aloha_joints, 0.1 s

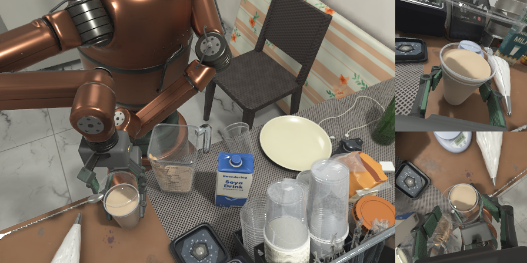R joints 128 131 -122 142 94 -90 93, 332 -500 191, 0 -2 -100, -87 -50 1, 100. L joints 85 -23 -109 75 -4 -60 -70, 329 -506 62, 52 -76 -38, -82 -57 0, 77. Torso joints 328. Camera 710 -766 894, -32 56 -76, 87 50 0
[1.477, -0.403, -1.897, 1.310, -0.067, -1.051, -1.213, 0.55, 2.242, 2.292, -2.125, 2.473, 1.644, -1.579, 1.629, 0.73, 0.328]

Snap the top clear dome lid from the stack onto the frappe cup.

[1.475, -0.405, -1.898, 1.306, -0.067, -1.050, -1.212, 0.54, 2.147, 2.300, -2.176, 2.478, 1.575, -1.463, 1.613, 0.69, 0.328]
